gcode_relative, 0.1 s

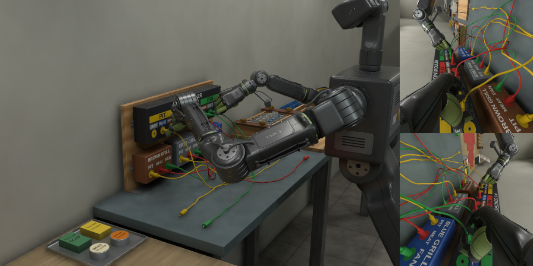R 632 -164 199, 74 0 -67, 0 100 1, 6, tips 19 32 107, 18 62 108, 6 44 64, -10 42 57, -22 41 52. L 634 159 198, 74 0 -67, -1 100 0, 7, tips 19 -31 107, 18 -61 107, 6 -44 64, -10 -42 57, -22 -41 51. Base. Camera -276 1438 653, 50 -82 -28, -85 -52 0

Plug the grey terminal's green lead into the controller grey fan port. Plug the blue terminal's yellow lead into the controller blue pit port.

T1 G91 G1 X0.5 Y-0.3 Z-0.5 A-0.1 B-0.2 C0.0 S6.5
T1 M100 (middle) 0.0 -0.5 2.1
T1 M100 (ring) 0.0 -0.9 1.9
T1 M100 (little) 0.4 -0.4 2.1
T2 G91 G1 X0.0 Y0.0 Z0.0 A0.0 B0.0 C0.0 S7.1
T2 M100 (middle) 0.0 0.0 1.1
T2 M100 (ring) 0.0 0.5 1.9
